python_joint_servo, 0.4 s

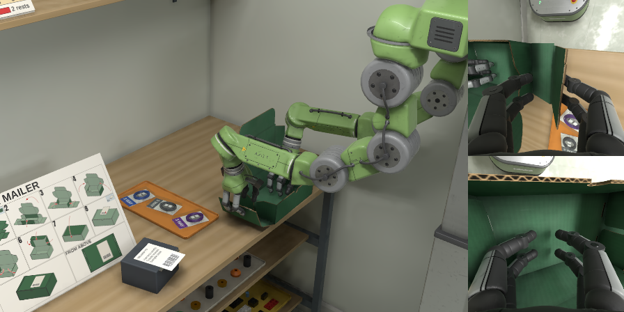R joints -7 4 32 48 51 -100 -55, 516 -55 24, -1 34 -94, -2 94 34, 29, tips 18 -22 146, 18 23 146, -18 23 147, -18 -23 147. L joints 8 -10 52 52 59 -117 -54, 499 169 87, 2 -34 -94, -4 94 -34, 43, tips 18 29 147, 18 -29 146, -18 -29 147, -18 30 147. Torso joints 800. Base. Camera -438 1439 1091, 54 -70 -47, -78 -62 3
right.servo_j([-0.127, 0.067, 0.567, 0.846, 0.888, -1.744, -0.963])
right.gripper.move(0.029)
right.move_thumb(0.018, -0.022, 0.146)
right.move_index(0.018, 0.023, 0.146)
right.move_middle(-0.018, 0.023, 0.147)
right.move_ring(-0.018, -0.023, 0.147)
left.servo_j([0.133, -0.168, 0.901, 0.907, 1.034, -2.048, -0.949])
left.gripper.move(0.043)
left.move_thumb(0.018, 0.029, 0.147)
left.move_index(0.018, -0.029, 0.146)
left.move_middle(-0.018, -0.029, 0.147)
left.move_ring(-0.018, 0.030, 0.147)
torso.move(0.800)
base.move(0.000, 0.000, 0.000)

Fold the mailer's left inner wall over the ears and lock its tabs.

right.servo_j([-0.124, 0.070, 0.552, 0.841, 0.883, -1.725, -0.981])
right.gripper.move(0.039)
right.move_thumb(0.018, -0.032, 0.149)
right.move_middle(-0.018, 0.023, 0.146)
right.move_ring(-0.018, -0.026, 0.148)
left.servo_j([-0.035, -0.206, 1.023, 0.912, 1.069, -2.098, -0.732])
left.gripper.move(0.042)
left.move_thumb(0.019, 0.028, 0.147)
left.move_ring(-0.018, 0.030, 0.146)
